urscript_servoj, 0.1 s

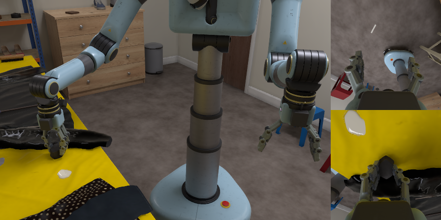R joints 16 28 71 27 -87 -18, 440 -462 741, 0 0 -100, 16 -99 0, 30. L joints 26 0 90 0 -115 0, 500 241 878, 0 0 -100, 0 -100 0, 104. Torso joints 496. Camera 1151 78 1304, -87 -20 -45, -22 97 0
servoj([0.2741, 0.4823, 1.2365, 0.4656, -1.5269, -0.3094]) # right
rq_move(182) # right
servoj([0.4616, -0.0002, 1.5658, 0.0000, -2.0037, 0.0017]) # left
rq_move(0) # left
set_torso([0.496])

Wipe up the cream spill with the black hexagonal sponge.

servoj([0.2704, 0.4928, 1.2686, 0.4756, -1.5533, -0.2977]) # right
rq_move(185) # right
